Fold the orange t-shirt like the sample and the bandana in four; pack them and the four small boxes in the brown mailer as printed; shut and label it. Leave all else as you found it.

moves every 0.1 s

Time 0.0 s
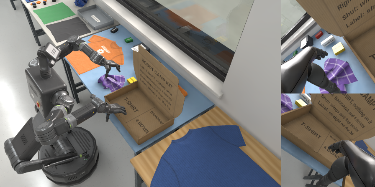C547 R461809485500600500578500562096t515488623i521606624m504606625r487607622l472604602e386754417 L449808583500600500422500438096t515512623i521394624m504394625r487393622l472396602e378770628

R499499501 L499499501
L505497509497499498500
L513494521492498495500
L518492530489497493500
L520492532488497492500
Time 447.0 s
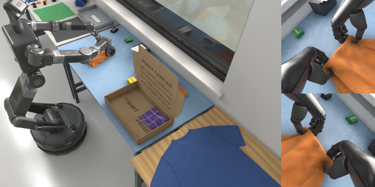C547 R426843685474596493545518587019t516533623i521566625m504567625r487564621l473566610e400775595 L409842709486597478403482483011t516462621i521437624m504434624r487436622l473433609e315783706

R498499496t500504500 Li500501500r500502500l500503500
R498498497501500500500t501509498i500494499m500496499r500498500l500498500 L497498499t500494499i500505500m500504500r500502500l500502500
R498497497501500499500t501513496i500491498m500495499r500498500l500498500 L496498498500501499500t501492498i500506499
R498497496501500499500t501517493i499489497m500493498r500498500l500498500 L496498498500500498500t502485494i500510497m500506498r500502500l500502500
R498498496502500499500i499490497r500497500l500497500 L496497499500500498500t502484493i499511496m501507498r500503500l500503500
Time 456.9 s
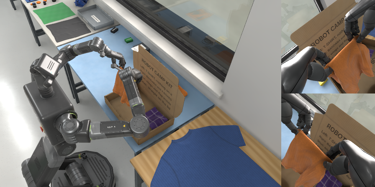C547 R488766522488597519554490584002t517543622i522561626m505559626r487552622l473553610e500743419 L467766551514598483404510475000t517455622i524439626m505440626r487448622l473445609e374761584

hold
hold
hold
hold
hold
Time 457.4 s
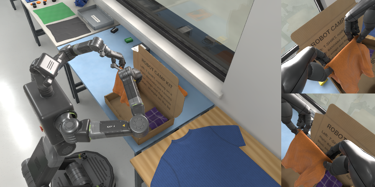C547 R487766523488597519554490584002t517543622i522561626m505559626r487552622l473553610e500743419 L467766551515597483404510475000t517455622i524439626m505440626r487448622l473445609e375761584

R500499498 L500499498
hold
R501500500501500498500 L501500501501500498500
R504501502503500496500 L504501503503500496500
R508504503504500494500 L508503505505500494500
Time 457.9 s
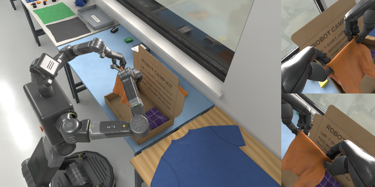C547 R489767524492597522553485583002t517543622i522561626m505559626r487552622l473553610e500744418 L468767552518597486404515475000t517455622i524439626m505440626r487448622l473445609e374762584

R512506504506500492500 L511505506506501492500
R515507506507500490500 L513507507507501490500m500511495
R517507506508500488500 L515507508508501488500
R517508507508501487500 L516508509509500488500l500501500
R517508507509501488500 L516508509509500488500
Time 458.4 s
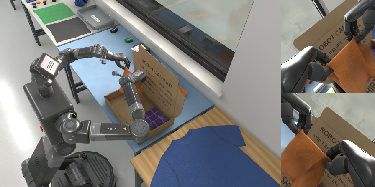C547 R498771528511593535549464580002t517543622i522562626m505559626r487552622l473553610e500749416 L477771556536593499409536480000t518455622i524439626m504440626r487448622l473446609e373767583

R517508507509500488500 L517508509509500488500
R517509506509500487500m500488494 L517508509509501487500
R517509507509500487500 L516509509509501487500
R517509507508501488500 L516509509509500488500
R516508506508501488500e498516498 L515508508508500489500
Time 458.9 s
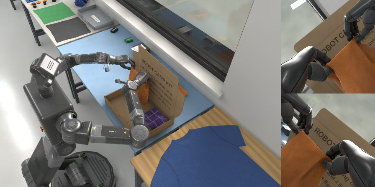C547 R507775533530582548539443572002t517544622i522562627m504559626r487552622l473553610e499759415 L487775562556582513419557489000t518455622i524439626m504440626r487448622l473446609e371776581

R515507506508500489500e497517499 L514508508507500489500
R512506504506500491500e497516499 L511506507506500491500
R509505503504501494500 L508504505505500493500
R505502501503501496500t502525487 L504502503m500512495
hold
